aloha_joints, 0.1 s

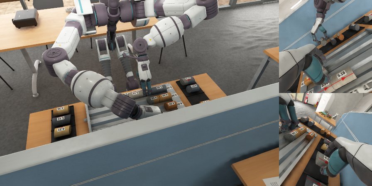R joints 121 25 -90 63 124 -62 -60, 893 -6 90, 1 10 -100, 4 99 10, 41, tips 21 27 153, 29 88 154, 6 89 155. L joints 143 37 -117 132 47 -73 104, 642 37 91, 10 -1 -99, -99 3 -10, 49, tips 21 -23 153, 30 -92 155, 6 -92 155. Torso joints 339. Base. Camera 1406 -232 873, -67 21 -71, 31 95 -1
[2.498, 0.653, -2.041, 2.299, 0.826, -1.281, 1.816, 0.41, 0.021, -0.023, 0.153, 0.030, -0.092, 0.155, 0.006, -0.092, 0.155, 2.110, 0.443, -1.577, 1.099, 2.169, -1.086, -1.043, 0.34, 0.021, 0.027, 0.153, 0.029, 0.088, 0.154, 0.006, 0.089, 0.155, 0.339, 0.000, 0.000, 0.000]

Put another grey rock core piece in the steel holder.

[2.513, 0.746, -2.066, 2.252, 0.827, -1.195, 1.706, 0.41, 0.021, -0.023, 0.153, 0.030, -0.092, 0.155, 0.006, -0.093, 0.155, 2.183, 0.553, -1.665, 1.353, 2.057, -0.874, -0.698, 0.22, 0.024, 0.057, 0.145, 0.030, 0.068, 0.149, 0.006, 0.077, 0.151, 0.339, 0.000, 0.000, 0.000]
